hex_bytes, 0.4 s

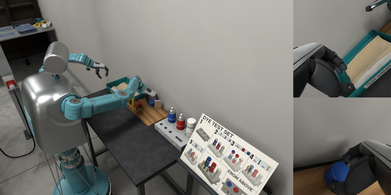R 0 1007 1374, 5 100 5, 96 -4 -28, 41, tips 15 19 124, 22 75 125, 4 75 125. L -376 846 1526, 12 99 7, -85 14 -52, 33, tips 15 -23 124, 21 -71 125, 4 -71 125. Base. Camera 1038, -2 57 82, 100 4 0

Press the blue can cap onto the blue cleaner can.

809805778800800800BB6800800800800800800800800800800800800800800800A7D800800800800800800800800800800800800
